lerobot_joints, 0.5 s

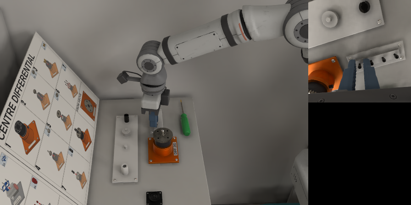R joints 13 27 91 0 62 -2, 606 -123 34, 0 0 -100, -19 -98 0, 12. Torso joints 250. Base. Camera 595 675 794, 1 -76 -65, -100 0 -2
{"j1.pos": 12.7, "j2.pos": 27.1, "j3.pos": 91.0, "j4.pos": 0.1, "j5.pos": 61.9, "j6.pos": -2.0, "grip.pos": 11, "t1.pos": 249.5, "forward.pos": 0.0, "left.pos": 0.0, "turn_left.pos": 0.0}

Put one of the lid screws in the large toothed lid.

{"j1.pos": 12.7, "j2.pos": 27.3, "j3.pos": 91.3, "j4.pos": 0.1, "j5.pos": 61.4, "j6.pos": -2.0, "grip.pos": 0, "t1.pos": 249.5, "forward.pos": 0.1, "left.pos": 0.0, "turn_left.pos": 0.0}
